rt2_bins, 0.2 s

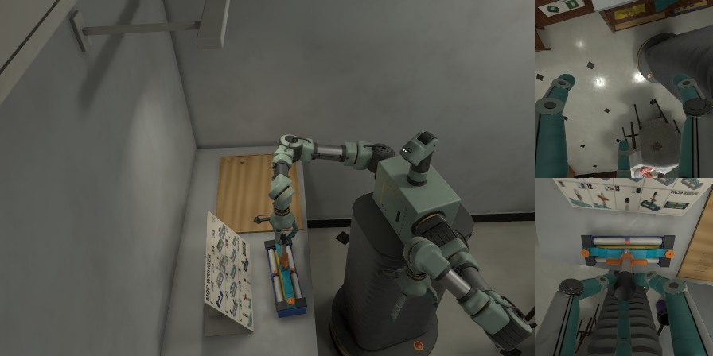R 513 -65 297, 4 4 -100, -63 -78 -5, 29, tips 0 -21 145, 20 12 146, -20 11 146. L 253 361 404, 0 0 -100, 0 -100 0, 142, tips 0 82 147, 71 -41 147, -71 -41 147. Base. Camera 795 893 1624, -17 -68 -71, -95 30 -6

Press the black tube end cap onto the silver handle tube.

0 128 129 137 128 128 128 197 128 127 128 129 129 128 127 129 128 128 128 128 128 128 128 0 128 128 128 128 128 128 128 128 128 128 128 128
